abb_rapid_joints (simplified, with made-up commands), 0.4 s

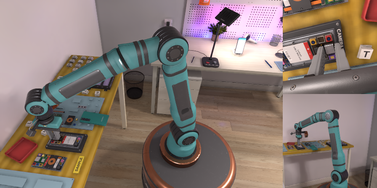R joints -34 10 103 0 67 112, 621 370 34, 0 0 -100, 98 19 0, 21. Camera 63 769 809, 24 -70 -67, -95 -32 0
MoveAbsJ [-33.5,9.6,102.8,-0.2,67.2,112.4], v10, fine, tool0;
g_MoveTo 21.0;

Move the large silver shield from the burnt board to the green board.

MoveAbsJ [-33.6,9.7,102.9,-0.3,67.1,112.5], v10, fine, tool0;
g_MoveTo 14.0;
